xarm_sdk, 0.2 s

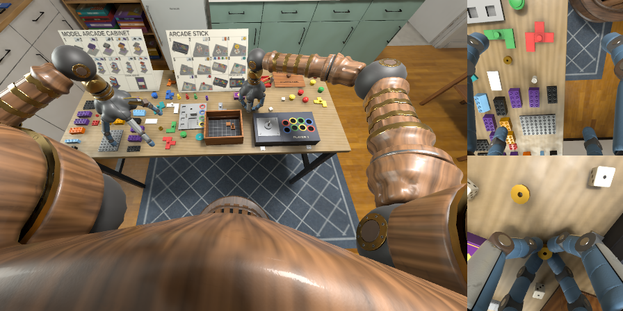R 708 -23 818, 0 0 -100, -98 19 0, 17, tips 0 -18 178, 18 0 177, 0 18 178, -18 0 178. L 416 455 969, 0 0 -100, -64 -77 0, 195, tips 0 110 179, 110 0 179, 0 -110 179, -110 0 179. Base. Camera 78 6 1522, 41 4 -91, 11 -99 0
right.set_servo_cartesian([707.9, -23.0, 818.3, -179.8, -0.1, -100.7])
right.set_gripper_position(73)
right.move_thumb(0.0, -18.2, 177.9)
right.move_index(17.9, -0.2, 177.4)
right.move_middle(-0.1, 18.3, 177.7)
right.move_ring(-18.4, -0.2, 177.9)
left.set_servo_cartesian([415.5, 454.6, 969.1, 180.0, -0.2, -39.8])
left.set_gripper_position(850)
left.move_thumb(0.0, 109.7, 178.8)
left.move_index(109.8, 0.0, 178.8)
left.move_middle(0.0, -109.8, 178.8)
left.move_ring(-109.8, 0.0, 178.8)
base.move(0.0, 0.0, 0.0)

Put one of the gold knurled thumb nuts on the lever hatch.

right.set_servo_cartesian([707.9, -22.9, 818.5, -179.8, -0.1, -100.7])
right.set_gripper_position(7)
right.move_thumb(0.0, -15.5, 176.7)
right.move_index(13.2, 0.0, 175.3)
right.move_middle(-0.2, 13.7, 175.5)
right.move_ring(-12.7, 0.0, 175.5)
left.set_servo_cartesian([415.6, 454.6, 969.0, 180.0, -0.2, -39.8])
base.move(0.0, -0.2, 0.0)
